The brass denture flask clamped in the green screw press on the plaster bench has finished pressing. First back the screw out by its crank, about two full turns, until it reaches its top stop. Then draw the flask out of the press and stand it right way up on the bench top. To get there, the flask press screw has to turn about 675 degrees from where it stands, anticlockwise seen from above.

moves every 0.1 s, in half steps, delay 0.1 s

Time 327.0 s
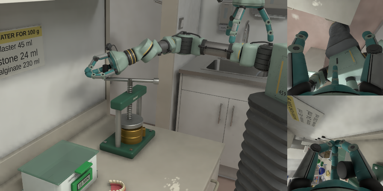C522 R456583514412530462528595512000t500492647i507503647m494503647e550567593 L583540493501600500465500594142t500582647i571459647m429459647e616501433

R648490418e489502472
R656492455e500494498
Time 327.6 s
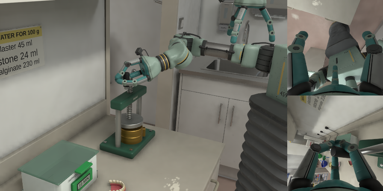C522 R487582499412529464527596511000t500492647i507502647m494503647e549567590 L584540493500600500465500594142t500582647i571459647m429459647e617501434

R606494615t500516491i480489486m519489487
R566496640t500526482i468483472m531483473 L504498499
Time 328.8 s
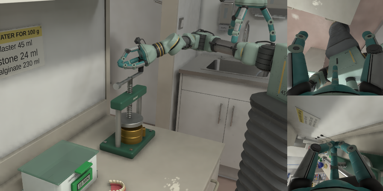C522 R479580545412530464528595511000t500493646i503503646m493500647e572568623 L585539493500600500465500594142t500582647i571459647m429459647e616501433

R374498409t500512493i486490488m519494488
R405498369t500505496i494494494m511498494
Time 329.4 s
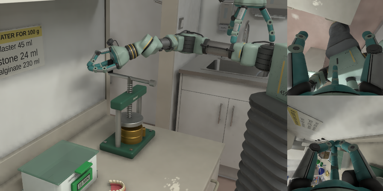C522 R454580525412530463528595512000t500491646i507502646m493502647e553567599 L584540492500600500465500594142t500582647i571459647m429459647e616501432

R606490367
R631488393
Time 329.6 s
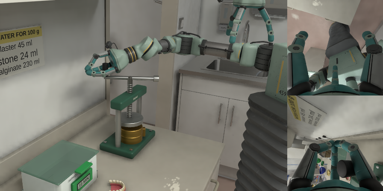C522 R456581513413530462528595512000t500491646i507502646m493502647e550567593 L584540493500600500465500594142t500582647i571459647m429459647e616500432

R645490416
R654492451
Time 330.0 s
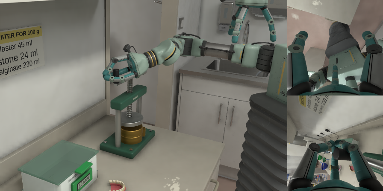C522 R476580499412529463527596512000t500490646i507502646m493502647e548567588 L585539493500600500465500594142t500582647i571459647m429459647e617501433

R651494556
R630492588i494497497
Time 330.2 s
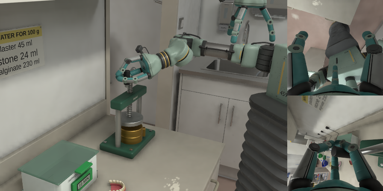C522 R487580499412529463527596511000t500490646i507502647m494502647e549567590 L584540493500600500465500594142t500582647i571459647m429459647e617501433

R604494615t500510496i488494493m512495493
R564496641t500522488i475486480m526487480
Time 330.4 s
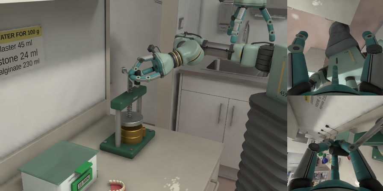C522 R498579504412529463527596511000t500489646i506502647m493502647e552567596 L584539493500600500465500594142t500582647i571459647m429459647e617501434

R521496657t500531479i466481466m539482463
R470496658t500529478i466479464m540482462
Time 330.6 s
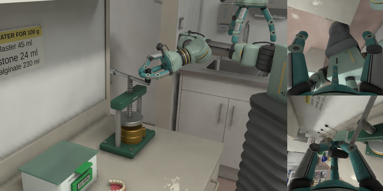C522 R506579515412529463527596511000t500493646i503503645m492500647e561568611 L585539492500600500465500594142t500582647i571459647m429459647e617501433

R429496643t500528479i467479465m539482463
R402496618 L498500502
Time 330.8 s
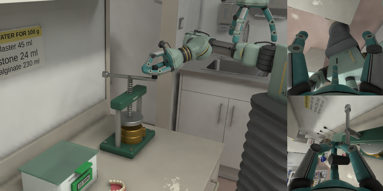C522 R505579524412529463527596511000t500494645i502503645m492500647e565568616 L585539492500600500465500594142t500582647i571459647m429459647e616501433

R389494592i467478465
R396492564t500528480i466478465m539481463 L503498493
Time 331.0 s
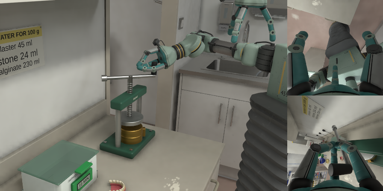C522 R499579535412530464528595511000t500494645i502504645m492500647e571569622 L585539494500600500465500594142t500582647i571459647m429459647e616501434

R411492545
R432492531
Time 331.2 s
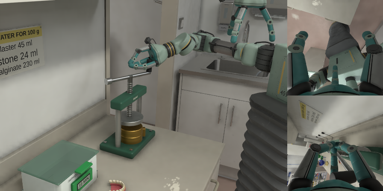C522 R490579540412530464528595511000t500494645i502504645m492500647e573569624 L585540493500600500465500594142t500582647i571459647m429459647e616501433

R451494523t500525481i469480468m537484466e495494495
R470496514t500520486i475483477m531487475
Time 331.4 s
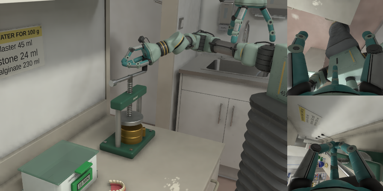C522 R484578543412530464527595511000t500494645i501504646m492500647e573569624 L585539492500600500465500594142t500582647i571459647m429459647e616501433

Rt500514491i482487485m524492483
R490498502t500507495i490491492m516496491
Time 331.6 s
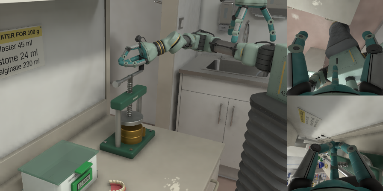C522 R482578544412530463527596511000t500494645i501504646m492500647e573569624 L585539493500600500465500594142t500582647i571459647m429459647e616501433

Rt500501499i498496498m508501497
Rt500501499i499497498m507501497
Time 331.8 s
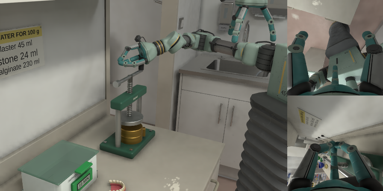C522 R482578544412529464527596511000t500493645i502504646m492500647e573569623 L585539493500600500465500594142t500582647i571459647m429459647e616501433

Rm506501497
R492498501
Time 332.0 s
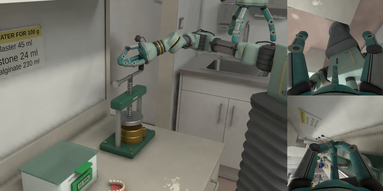C522 R482578544412529463527596511000t500491646i504504646m492501647e573569623 L585539493500600500465500594142t500582647i571459647m429459647e616501433

R502494502
R512486500
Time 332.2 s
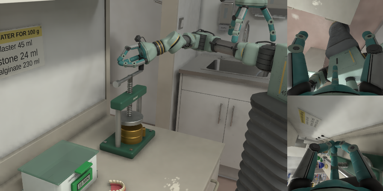C522 R482578544412529464527596511000t500491646i504504646m492502647e572569623 L585539493500600500465500594142t500582647i571459647m429459647e616501433

R528470499 L502498498
R544452494
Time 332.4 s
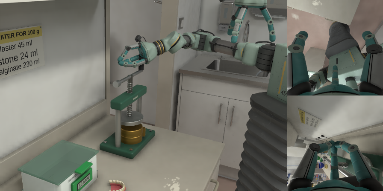C522 R482578544412529464527596511000t500491646i504504646m492502647e573569624 L584540493500600500465500594142t500582647i571459647m429459647e616501433

R560438485
R568432469500500502500t500501499i499497498m506500498
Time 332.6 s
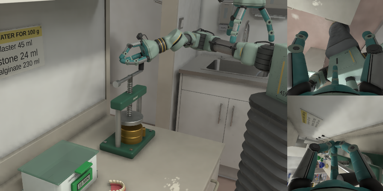C522 R484575544412529464527596511000t500491646i504504646m492502647e573568624 L584540493501600500465500594142t500582647i571459647m429459647e616501433

R571444444501502504500t500486503i513506503m492508503
R570460418501504506500t500459505i539521506m465524505
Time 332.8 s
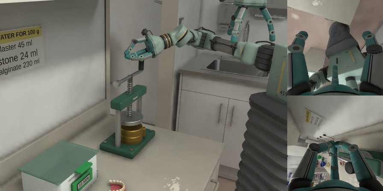C522 R490569542411529464527596511000t500491646i505504646m492502647e574566625 L585539493500600500465500594142t500582647i571459647m429459647e616501433

R572478395501506508500t500442501i554531501m450531501
R574488383499508508500i545526497m455526497
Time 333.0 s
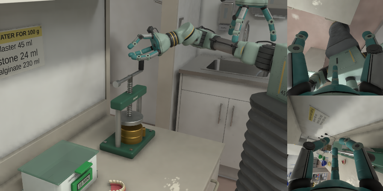C522 R495567536411528465526596511050t500464651i527516652m473516652e572565622 L585539493500600500465500594142t500582647i571459647m429459647e617501433

R577494376499508508500t500476495m474515494e415472394
R577502376499508508500i511507496
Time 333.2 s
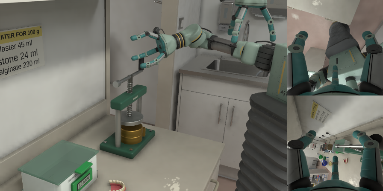C522 R500566527409526467524597511114t500434648i556532649m445532650e566563617 L585539493500600500465500594142t500582647i571459647m429459647e616501433

R568514384500508510500i503502498
R555528392500510510500m499500499
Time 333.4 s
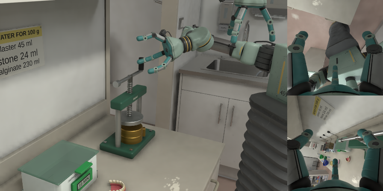C522 R507567516408524469522597510126t500429646i562536647m439536647e556560603 L585539493500600500465500594142t500582647i571459647m429459647e616501433

R535552404500510512500i499500500
R517574414500510512500
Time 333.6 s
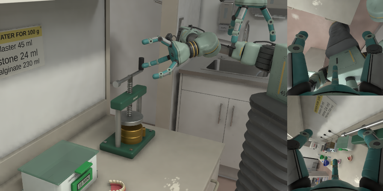C522 R510569510407522471520598510126t500429646i562536646m438536647e553560598 L585539493500600500465500594142t500582647i571459647m429459647e617501433

R496598425500512512500t500501501i499499500m501500500
R482614434498512513500
